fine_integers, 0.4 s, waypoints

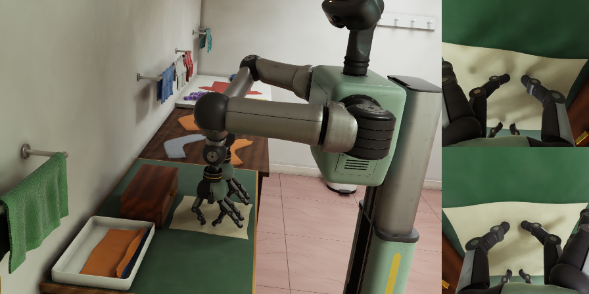R 381 -270 22, 1 1 -100, -100 8 -1, 19, tips 0 -19 145, 23 102 129, 0 17 147, -23 101 130. L 407 -103 22, 0 0 -100, 100 -7 0, 18, tips 0 19 145, 23 -101 131, 0 -17 146, -23 -102 129. Base. Camera 403 1212 733, -1 -94 -33, -100 -2 8
38067,-26955,2191,-21180,22973,20,1884,0,-1908,14476,2303,10214,12897,0,1746,14688,-2303,10124,13046,40683,-10263,2172,-22998,-21373,-51,1828,0,1897,14462,2303,-10102,13053,0,-1700,14611,-2303,-10239,12898,0,0,0

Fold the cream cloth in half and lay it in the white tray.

38070,-27009,1623,-21174,22972,17,1928,0,-1938,14487,2303,10221,12889,0,1781,14699,-2303,10258,12908,40658,-10271,1624,-23014,-21385,-43,1904,0,1900,14451,2303,-10245,12892,0,-1735,14622,-2303,-10246,12890,0,15,3
